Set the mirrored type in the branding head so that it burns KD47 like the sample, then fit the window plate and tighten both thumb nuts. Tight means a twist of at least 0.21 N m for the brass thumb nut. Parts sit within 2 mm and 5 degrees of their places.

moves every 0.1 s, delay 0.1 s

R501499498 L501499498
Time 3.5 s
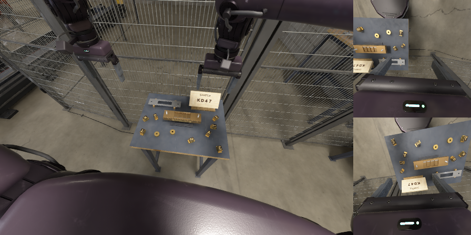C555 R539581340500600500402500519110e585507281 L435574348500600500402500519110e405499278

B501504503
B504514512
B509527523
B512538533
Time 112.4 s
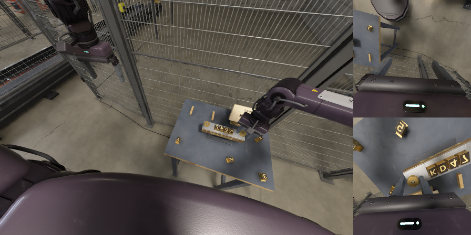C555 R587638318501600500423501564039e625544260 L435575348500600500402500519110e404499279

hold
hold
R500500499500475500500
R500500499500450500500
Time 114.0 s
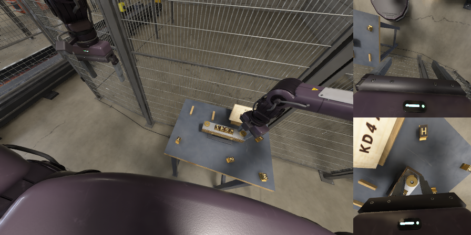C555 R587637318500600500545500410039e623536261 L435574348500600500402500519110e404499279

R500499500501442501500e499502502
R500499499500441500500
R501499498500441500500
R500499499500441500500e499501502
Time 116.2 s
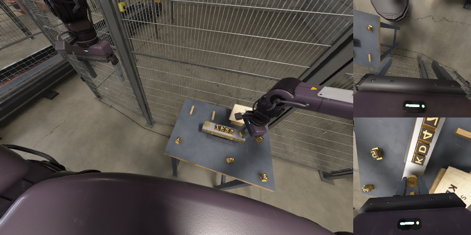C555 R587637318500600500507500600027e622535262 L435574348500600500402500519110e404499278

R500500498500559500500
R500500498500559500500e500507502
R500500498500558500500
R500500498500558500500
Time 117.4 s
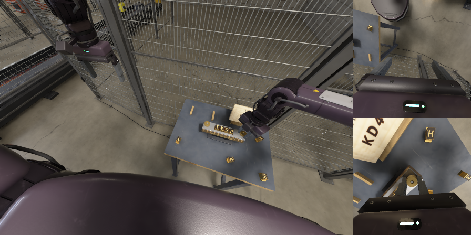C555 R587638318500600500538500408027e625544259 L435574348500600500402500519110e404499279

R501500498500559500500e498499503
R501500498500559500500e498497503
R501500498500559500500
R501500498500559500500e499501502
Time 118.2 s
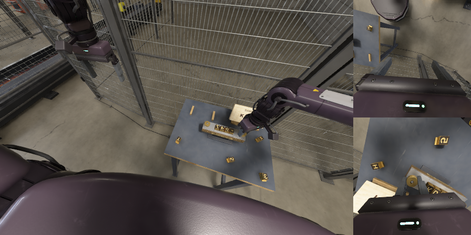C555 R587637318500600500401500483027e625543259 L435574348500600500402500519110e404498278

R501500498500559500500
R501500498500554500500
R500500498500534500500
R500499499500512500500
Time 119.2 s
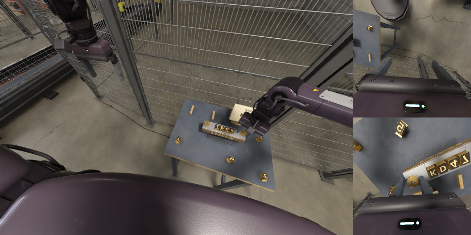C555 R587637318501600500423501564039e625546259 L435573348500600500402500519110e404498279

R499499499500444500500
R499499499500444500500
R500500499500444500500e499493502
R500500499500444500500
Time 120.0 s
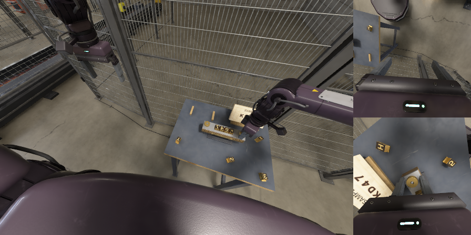C555 R587638318500600500442500419039e624542260 L435574348500600500402500519110e404499279

R500500498500444500500e497493503
R500499499500444500500
R500499500500444500500
R500499499500444500500e496490504
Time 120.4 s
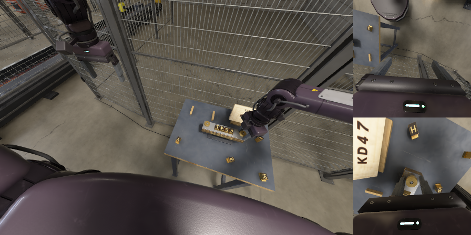C555 R587638318500600500523500403039e624538261 L435574348500600500402500519110e404499279

R500499499500445500500
R500499499500444500500e498499503
R500500499500444500500
R500500498500444500500
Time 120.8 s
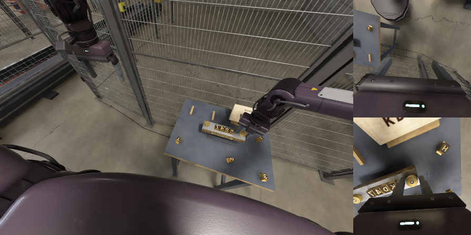C555 R587637318500600500583500444039e623536261 L435574348500600500402500519110e404499279

R500499499500444500500e499502503
R500499499500444501500
R500500499500444501500
R500499499500444500461e499500502
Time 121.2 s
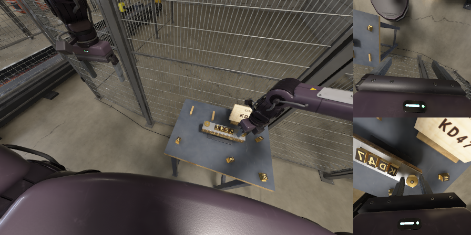C555 R587638318499600499593501537039e623536262 L435574348500600500402500519110e404499279

R500499499500444500500
R500500499500448500500
R500499499501468500500
R500499498500489500500
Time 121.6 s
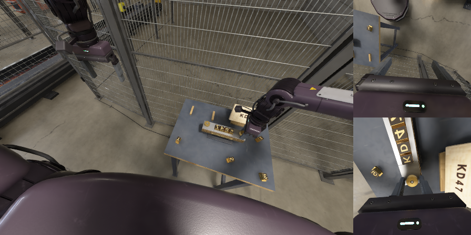C555 R587638318500600499536501593039e622535262 L435574348500600500402500519110e404499279

R500499498500498500500
hold
hold
hold
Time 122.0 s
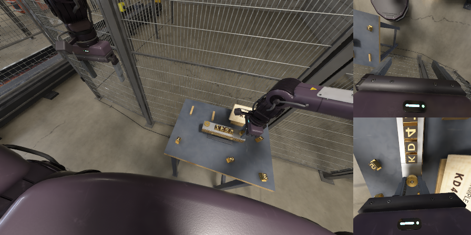C555 R587637318500600500526500597029e622534262 L435574348500600500402500519110e404499278

R500500498500522500500
R500500498500544500500
R500500498500551500500
R500500499500551500500e501506501
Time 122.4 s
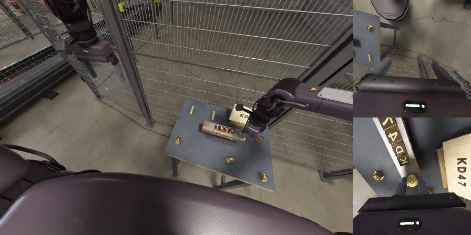C555 R587637318500600499563500577029e623536261 L435574348500600500402500519110e404499278

R500500499500552500500
R500500499500552500500
R500500499500551500500
R500500499500551500500e500505501
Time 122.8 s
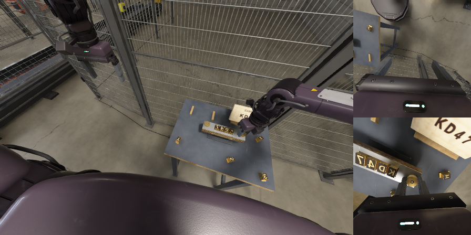C555 R587638318500600500599500510029e624540261 L435574348500600500402500519110e404499279

R500500499500552500500
R501500499500552500500
R501500499500551500500
R501500499500551500500e500504501
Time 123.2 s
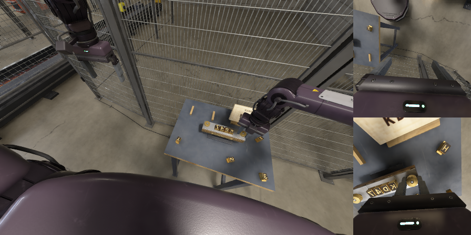C555 R587638318499600500583500444029e625542260 L435574348500600500402500519110e404499279

R501500499500552500500
R501500499500552500500
R501500499500551500500e499498502
R501500498500549500500
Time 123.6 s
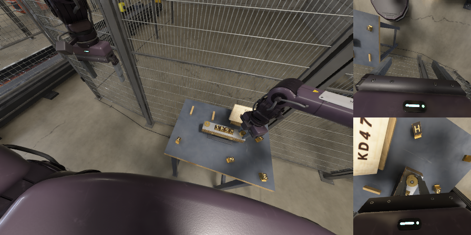C555 R587638318499600500510500400029e625545259 L435574348500600500402500519110e404499279

R501500498500540500500
R501500498500530500500e498501503
R501500498500526500500
R500500498500525500500
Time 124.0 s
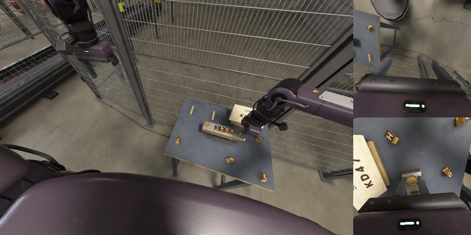C555 R587638318500600500455500411029e625544259 L435574348500600500402500519110e404499279

R500500498500525500500e499500502
R500500499500525500500e498494503
R500500499500525500500
R500500499500524500500
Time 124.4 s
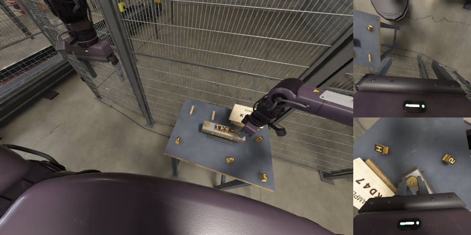C555 R587637318500600501426500433027e625543259 L435574348500600500402500519110e404498279

R500500499500519500500
R500500499500495500500
hold
hold
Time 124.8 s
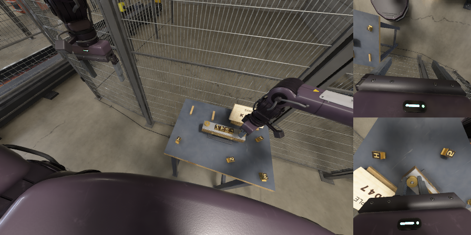C555 R587637318500600500419500441027e625544259 L435574348500600500402500519110e404498279

hold
hold
R500500499500506500500
R500500499500513500500
R500499499500512500500
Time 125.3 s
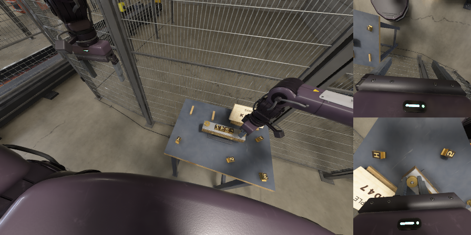C555 R587637318500600500417500445027e625544260 L435574348500600500402500519110e404498279

hold
hold
R500499499501503500517
hold
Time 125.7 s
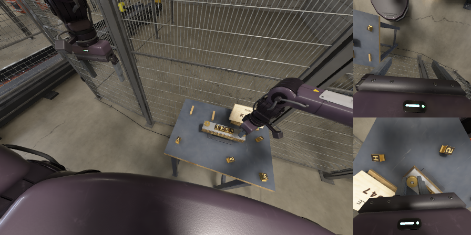C555 R587637318500600500414500450027e625544259 L435574348500600500402500519110e404498279

R500499499500502500500
hold
R500500499
hold
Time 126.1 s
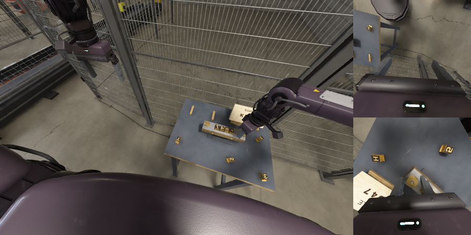C555 R587637318500600500413500451044e625544259 L435574348500600500402500519110e404498279

R500498498
R501488493e502491495
R503477487e503484490
R506469475e507480478
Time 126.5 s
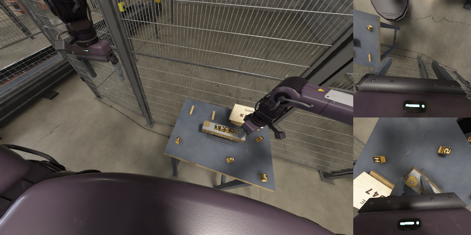C555 R588634316500600501413500451044e626543258 L435574348500600500402500519110e404498278

R508465464500500500540e510482467
R509463460500500500540e510485461
R509464461499500500540e508492463
R506468471499500500540e504491472
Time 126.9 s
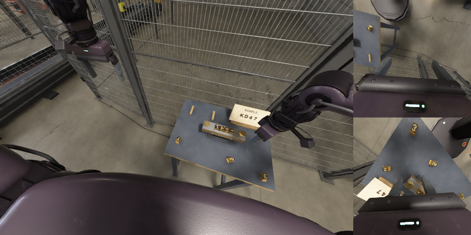C555 R591619302500600501413501451058e630535243 L435574348500600500402500519110e404498279

R504474482499500500540e500484481
R502485492499500500530e497486494
Re498493501
R500499499
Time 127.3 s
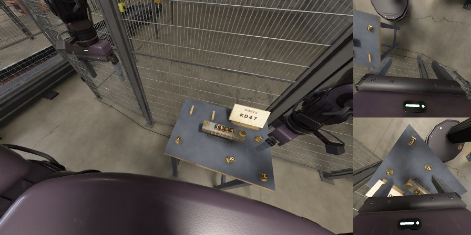C555 R593610295500600500413500451110e631531234 L435574348500600500402500519110e404498279

hold
hold
hold
hold
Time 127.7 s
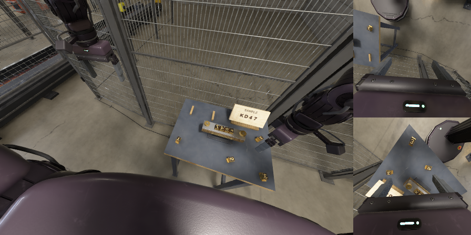C555 R593610295500600500413500451110e631531233 L435574348500600500402500519110e404498279

hold
hold
hold
hold
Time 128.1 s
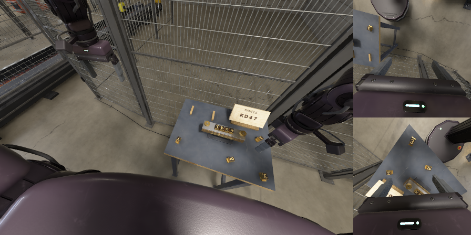C555 R593610295500600500413500451110e631531233 L435574348500600500402500519110e404498279

hold
hold
hold
hold
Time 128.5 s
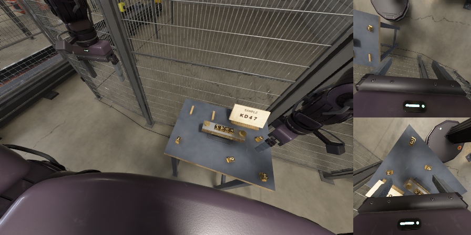C555 R593610295500600500413500451110e631531233 L435574348500600500402500519110e404498279

done
